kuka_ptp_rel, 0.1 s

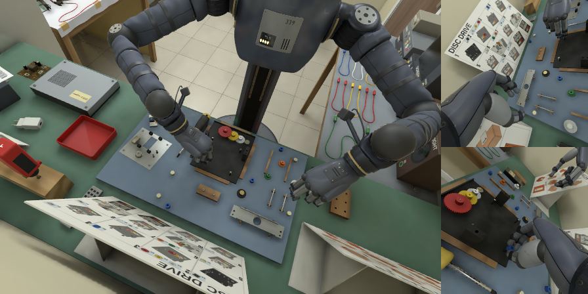R joints 60 49 -66 102 95 -59 -42, 506 -127 54, 8 7 -99, 12 99 8, 5, tips 15 36 124, 24 58 125, 6 54 126, -10 42 57, -22 42 51. L joints 68 46 -55 97 82 -74 -8, 574 169 165, 0 0 -100, -61 79 0, 35, tips 15 -22 125, 24 -72 126, 7 -72 125, -9 -40 66, -21 -39 60. Torso joints 653. Camera 869 -32 708, -54 -6 -84, -26 96 10

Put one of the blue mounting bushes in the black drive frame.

R: PTP_REL {A1 -0.32, A2 -0.04, A3 -0.06, A4 -0.12, A5 -0.15, A6 0.24, A7 -0.22}
R: GRIP(0.0)
L: GRIP(35.2)
